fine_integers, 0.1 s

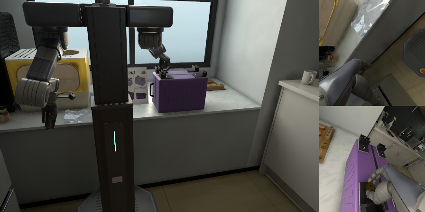R 598 -455 962, 2 -2 -100, -54 -84 1, 19, tips 14 30 124, 24 64 125, 6 64 125, -10 42 56, -22 42 51. L 127 306 812, -44 26 -86, -90 -4 44, 96, tips 15 12 123, 21 -106 124, 4 -106 125, -13 -107 122, -28 -104 102. Base. Camera -968 47 1392, 87 -26 -41, -27 -96 3
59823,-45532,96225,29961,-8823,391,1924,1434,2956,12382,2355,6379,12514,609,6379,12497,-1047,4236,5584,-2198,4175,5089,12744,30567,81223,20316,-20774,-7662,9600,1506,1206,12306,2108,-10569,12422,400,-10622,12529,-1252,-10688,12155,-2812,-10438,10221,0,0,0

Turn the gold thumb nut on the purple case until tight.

60035,-45575,96436,30174,-8389,404,538,1482,3153,12334,2355,6278,12464,609,6329,12447,-1070,4261,5561,-2141,4134,5113,12792,30572,81212,20307,-20766,-7680,9600,1506,1206,12306,2108,-10568,12423,400,-10622,12529,-1252,-10687,12155,-2812,-10438,10221,10,11,-1
